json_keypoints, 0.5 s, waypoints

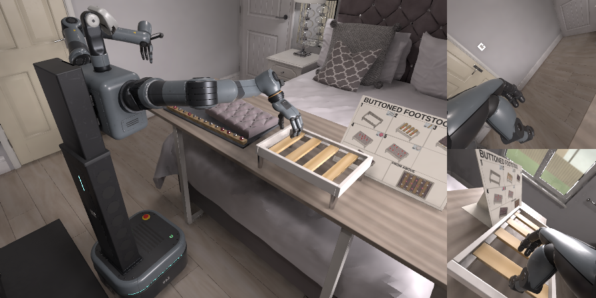R 466 -618 158, 9 0 -100, -8 -100 -1, 53, tips 17 12 123, 27 81 125, 6 81 124, -16 81 121. L 569 408 234, 1 1 -100, -47 -89 -1, 52, tips 17 -13 124, 27 -81 125, 6 -81 124, -16 -81 121. Base. Camera -493 -1081 767, 63 54 -56, 64 -77 -2
{"right": {"points": [454.7, -618.3, 277.8, 468.4, -581.6, 158.7, 462.6, -653.9, 157.8], "thumb": [16.6, 11.9, 123.4], "index": [26.6, 80.8, 124.7], "middle": [5.6, 81.1, 124.3], "ring": [-15.7, 81.2, 120.7]}, "left": {"points": [567.3, 407.1, 353.6, 551.9, 376.7, 233.1, 585.2, 440.0, 234.1], "thumb": [16.9, -12.8, 123.6], "index": [26.7, -81.0, 124.7], "middle": [5.6, -80.9, 124.4], "ring": [-15.7, -81.3, 121.0]}, "base": [0.0, 0.0, 0.000]}

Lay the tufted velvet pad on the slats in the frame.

{"right": {"points": [462.2, -588.1, 277.4, 476.3, -543.2, 158.0, 469.0, -634.0, 157.7], "thumb": [16.6, 1.3, 123.5], "index": [27.7, 92.6, 124.7], "middle": [5.6, 92.9, 124.3], "ring": [-16.7, 92.9, 120.7]}, "left": {"points": [572.8, 402.2, 350.7, 554.3, 363.0, 230.1, 595.2, 443.4, 231.4], "thumb": [16.9, -1.1, 123.6], "index": [27.7, -91.8, 124.7], "middle": [5.6, -91.7, 124.4], "ring": [-16.7, -92.0, 121.0]}, "base": [-0.1, 0.0, 0.000]}
